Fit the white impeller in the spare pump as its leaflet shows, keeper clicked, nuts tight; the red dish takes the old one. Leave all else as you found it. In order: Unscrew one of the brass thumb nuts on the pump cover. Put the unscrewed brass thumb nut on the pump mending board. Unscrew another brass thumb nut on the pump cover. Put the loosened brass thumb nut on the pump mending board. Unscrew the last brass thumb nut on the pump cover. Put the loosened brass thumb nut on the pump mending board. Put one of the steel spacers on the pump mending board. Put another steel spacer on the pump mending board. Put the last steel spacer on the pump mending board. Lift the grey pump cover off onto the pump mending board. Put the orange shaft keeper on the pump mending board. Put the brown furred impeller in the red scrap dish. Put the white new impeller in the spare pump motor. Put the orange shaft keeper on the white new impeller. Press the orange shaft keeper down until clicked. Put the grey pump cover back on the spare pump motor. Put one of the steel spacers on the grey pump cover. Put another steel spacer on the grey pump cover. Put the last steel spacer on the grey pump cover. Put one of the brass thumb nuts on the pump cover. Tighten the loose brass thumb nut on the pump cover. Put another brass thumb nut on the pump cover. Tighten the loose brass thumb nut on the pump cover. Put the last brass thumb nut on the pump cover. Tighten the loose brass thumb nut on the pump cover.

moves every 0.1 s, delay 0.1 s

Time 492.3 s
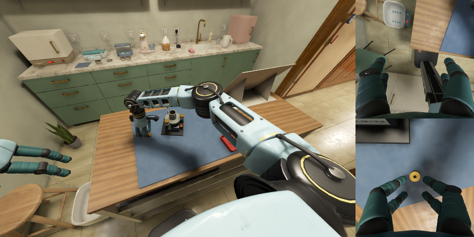C547 R454635351501600500495500400031t519476631i519523631m481523631r481477631e523559326 L417571272500600500588500547112t519566631i519434631m481434631r481566631e380529206 E472547

R501513499
hold
R501502499
hold
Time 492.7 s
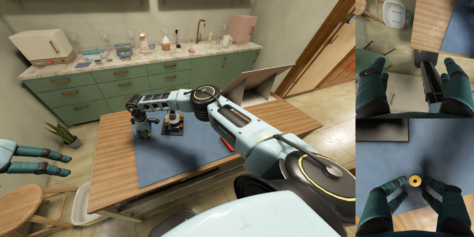C547 R454639351501600500495500400031t519476631i519523631m481523631r481477631e523561325 L417571272500600500588500547112t519566631i519434631m481434631r481566631e380529206 E472547

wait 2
R500499499t500505500i500496500m500496500r500505500
R500499499500499501500
Rt500505500m500496500
Rt500505500i500496500m500496500r500505500
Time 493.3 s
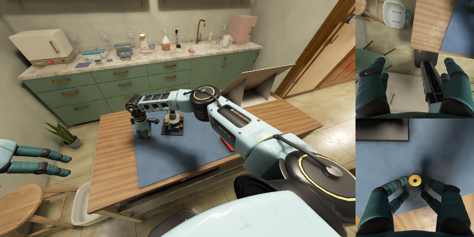C547 R454639351500600500496500400024t519481631i519520631m481520631r481481631e523561325 L417571272500600500588500547112t519566631i519434631m481434631r481566631e380529206 E472547

Rt500505500i500496500m500496500r500505500
Rt499500500i500501500m500496500
R501500499t500503499i500497499m500498500r500502499
R501499499t500508497i500489497m500492497r500508497
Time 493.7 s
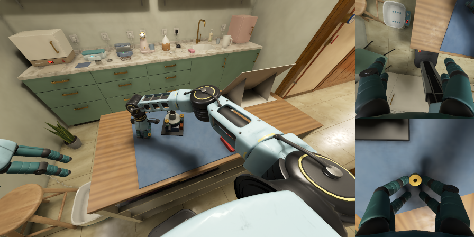C547 R454639351500600500496500400022t519482632i519521631m481516631r481485631e523561325 L417571272500600500588500547112t519566631i519434631m481434631r481566631e380529206 E472547

R501494499500501500500t500513495i500482493m500486494r500515493
R502487499t500513495i500480492m500484493r500516493
R503475502t500513495i500479492
R507463505500501500500
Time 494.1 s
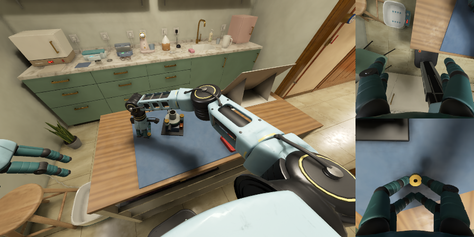C547 R454635351500600500495500400018t519484631i519519631m481507627r481495627e524559326 L417571272500600500588500547112t519566631i519434631m481434631r481566631e380529206 E472547

R514450513500502500500
R523443521500503500500e520470507
R532441531500504500500
R540444538500504500500
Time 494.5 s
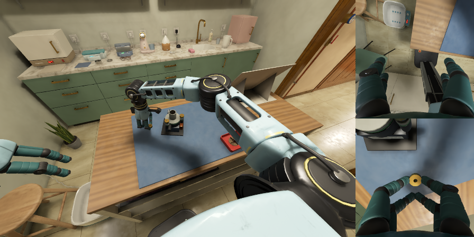C547 R460618358500600501492501400018t519484631i519518631m481507627r481495627e531550328 L417570272500600500588500547112t519566631i519434631m481434631r481566631e380529206 E472547

R545452544499505499500
R548460545499505499500
R545472542499505499500
R539482536500504500500
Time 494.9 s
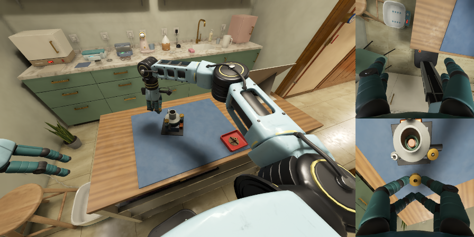C547 R474604372500600500487500401018t519484631i519518631m481507627r481495627e539544330 L417570272500600500588500547112t519566631i519434631m481434631r481566631e380529206 E472547

R529492526
R519499517
R510503509
R504504504
